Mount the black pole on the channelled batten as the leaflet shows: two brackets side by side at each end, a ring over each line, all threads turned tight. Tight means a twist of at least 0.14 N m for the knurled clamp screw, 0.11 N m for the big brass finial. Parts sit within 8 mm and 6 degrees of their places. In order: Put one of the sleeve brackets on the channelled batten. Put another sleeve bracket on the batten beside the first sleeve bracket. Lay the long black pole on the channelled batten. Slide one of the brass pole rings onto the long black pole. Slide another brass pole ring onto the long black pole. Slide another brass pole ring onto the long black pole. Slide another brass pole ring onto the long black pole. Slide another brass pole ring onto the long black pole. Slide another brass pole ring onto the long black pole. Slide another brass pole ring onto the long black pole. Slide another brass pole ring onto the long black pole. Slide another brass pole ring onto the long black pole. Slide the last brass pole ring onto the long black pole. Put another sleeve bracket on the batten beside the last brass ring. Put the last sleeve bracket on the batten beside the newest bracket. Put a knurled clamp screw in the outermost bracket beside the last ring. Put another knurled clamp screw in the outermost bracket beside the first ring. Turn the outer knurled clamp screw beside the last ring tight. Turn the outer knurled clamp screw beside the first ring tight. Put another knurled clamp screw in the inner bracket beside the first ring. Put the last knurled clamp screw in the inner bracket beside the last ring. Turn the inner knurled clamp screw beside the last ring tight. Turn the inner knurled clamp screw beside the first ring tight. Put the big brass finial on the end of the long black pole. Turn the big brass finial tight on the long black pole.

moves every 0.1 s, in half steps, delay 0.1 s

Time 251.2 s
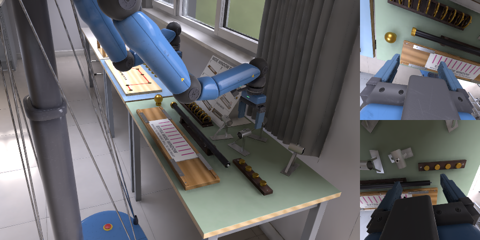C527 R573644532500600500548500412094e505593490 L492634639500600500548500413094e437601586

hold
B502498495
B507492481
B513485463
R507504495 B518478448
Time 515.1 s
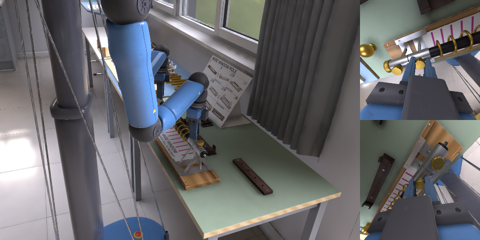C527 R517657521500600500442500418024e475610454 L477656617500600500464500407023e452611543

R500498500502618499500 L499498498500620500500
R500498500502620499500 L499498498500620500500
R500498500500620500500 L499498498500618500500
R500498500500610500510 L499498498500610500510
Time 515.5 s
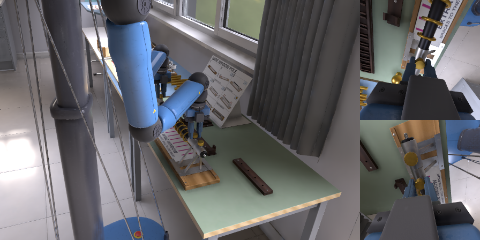C527 R517657521500600500400500495024e475610454 L477656617500600500404500471023e452611543

R500498500500570500508 L499498498499570498508
L499498498499526498500
hold
L500500500
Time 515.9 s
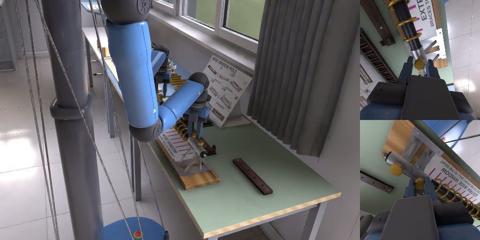C527 R518657521500600500407500536034e475610455 L477656617500600499401500513033e452611543

R499500498500500500500
R499500498500492500500 L500500500500490500500
R500500500500450500500 L500498500500450500500
R500500500500406500500 L500498500500406500500
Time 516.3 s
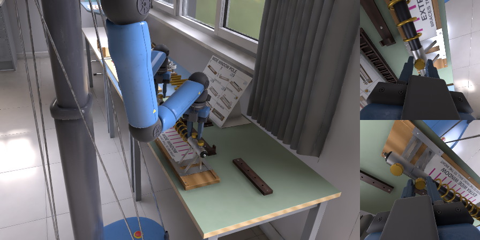C527 R517657521500600500404500529032e475610454 L477656617500600499400500505031e452611543

R500500500500386500500 L500500500500386500500
R500500500500382500500 L500500500501382502500
R500498500500380500500 L500500500501380502500
R500498500500380500500 L500500500500380500500
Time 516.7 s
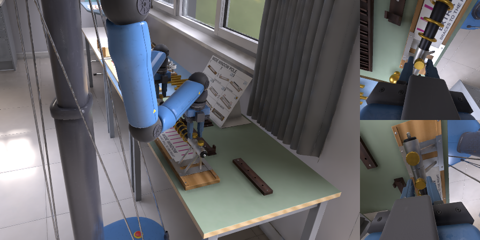C527 R517657521500600500415500447032e475610454 L477656617500600500430500428031e452611543

R500500500500380500500 L500500500500380500500
R500500500500382500500 L500498500500382500500
R499500498500382500500 L500498500500382500500
R499500498500380500500 L500500500500380500500
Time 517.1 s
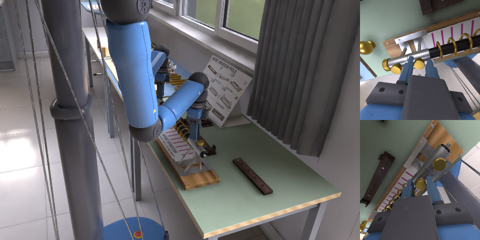C527 R518657521500600500489500401032e475610454 L478656617500600500513500401031e452611543

R500500500500380500500 L500500500500380500500
R500498500500382500500 L500500500500382500500
R500498500500382500500 L500498500500382500500
R500500500500380500500 L500498500500380500500
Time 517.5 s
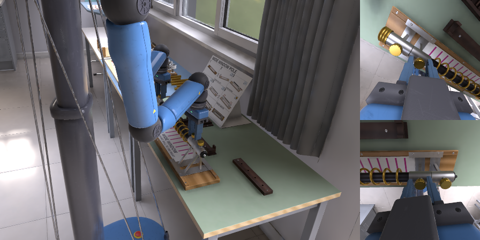C527 R518657521500600500571500429032e475610454 L478656617500600500586500449031e452611543

R500500500500380500500 L500500500499380498500
R500500500500382500500 L500500500499382498500
R500500500500382500500 L500500500500382500500
R500498500500380500500 L500500500500380500500
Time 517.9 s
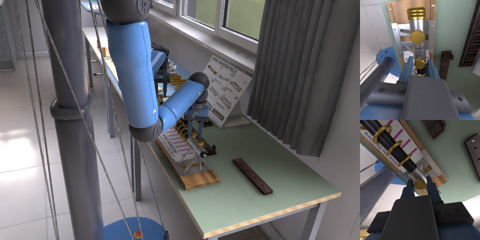C527 R518657521500600500599500512032e475610454 L478656617500600500594500535031e452611543

R500498500500380500500 L499500498500380500500
R500500500499382498500 L499498498498382501500
R500500500502382499500 L500498500498382501500
R498500501500390500486 L500500500500390500486
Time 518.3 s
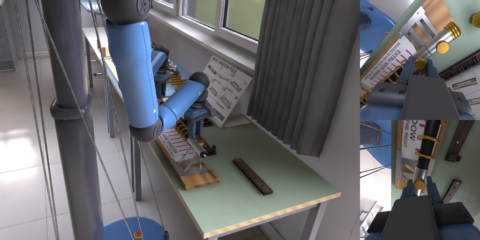C527 R518657521500600500553500585032e475610454 L478656617500600499531500595031e452611543

R500500500500430500500 L500500500500430500500
hold
L500500500500496500500
hold
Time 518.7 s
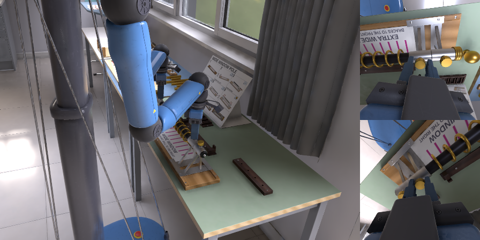C527 R517657521500600500513500599024e475610454 L478656617500600499489501599028e452611543

R500498500500500500500
R500498500500500500493
R500498500500500500504 L499500498500500500492
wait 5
R500498500500550500500 L500500500500550500500
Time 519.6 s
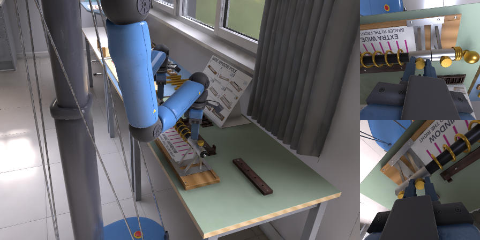C527 R517657521500600500513500599024e475610454 L478656617500600500488500599024e452611543

R500500500500600500500 L500500500500600500500
R500500500500616500500 L500500500500618500500
R500500500500618500500 L500500500502620499500
R500500500500620500500 L500500500502620499500
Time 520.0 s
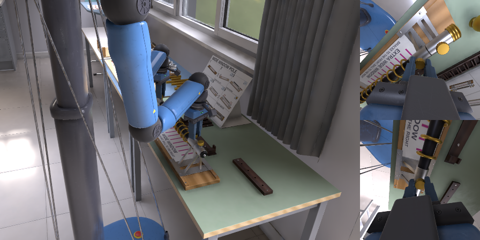C527 R517657521500600500581500559024e475610454 L478656617500600500565500576024e452611543

R501500502500620500500 L499500498500618500500
R501500502500618500500 L499500498500618500500
R501500502500618500500 L500500500499618498500
R500500500500620500500 L500500500499620498500
